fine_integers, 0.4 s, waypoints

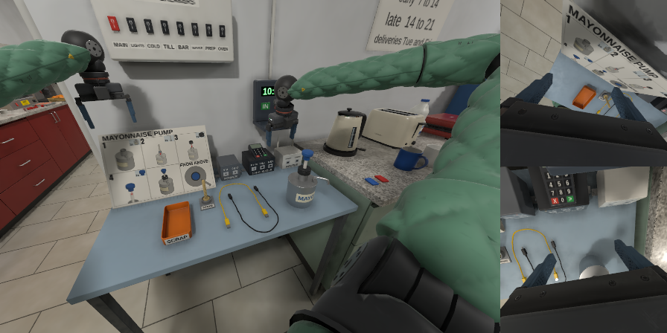R 571 -608 230, 14 -14 -98, -25 -96 11, 110. L 882 -73 335, 0 0 -100, 0 -100 0, 110. Camera 130 -64 494, 66 -56 -50, -64 -77 0
57119,-60789,23042,29829,-3639,2306,11000,88226,-7318,33535,-31394,-14,19,11000

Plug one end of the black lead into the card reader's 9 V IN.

59623,-52101,9975,30245,-4136,3236,11000,88232,-7332,33503,-31407,-22,7,11000
